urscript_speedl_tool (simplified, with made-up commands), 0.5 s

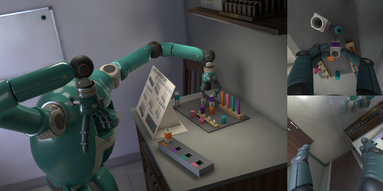R -222 486 920, 0 100 0, 38 0 93, 126, tips 0 -75 146, 12 74 147, -12 74 147. L 283 738 1703, -1 100 1, 100 1 2, 32, tips 0 25 145, 12 -24 146, -12 -24 146. Base. Camera 832, -5 37 93, 99 14 0

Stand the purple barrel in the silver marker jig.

right: speedl(in_tool([0.000, 0.000, 0.000, 0.00, 0.00, 0.00]), a=5)
right: rq_move(0)
right: set_thumb([0.000, 0.000, 0.000])
right: set_index([0.000, 0.000, 0.000])
right: set_middle([0.000, 0.000, 0.000])
left: speedl(in_tool([0.001, 0.000, 0.007, 0.00, 0.00, 0.00]), a=5)
left: rq_move(193)
left: set_thumb([0.000, -0.012, 0.000])
left: set_index([0.000, 0.010, 0.001])
left: set_middle([0.000, 0.010, 0.001])
set_base([0.000, 0.000, 0.000])
